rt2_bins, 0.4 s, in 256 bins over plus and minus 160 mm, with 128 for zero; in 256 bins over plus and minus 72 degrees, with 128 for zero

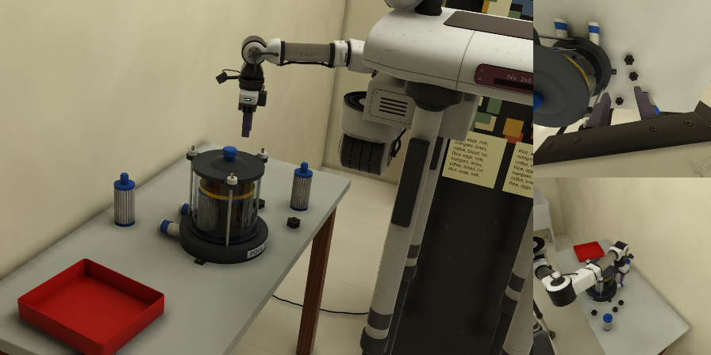R 624 -220 264, 1 -1 -100, 32 -95 1, 42. Base. Camera -6 1224 880, 32 -84 -43, -91 -40 9

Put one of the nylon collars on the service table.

0 75 172 137 128 128 128 158 128 128 128
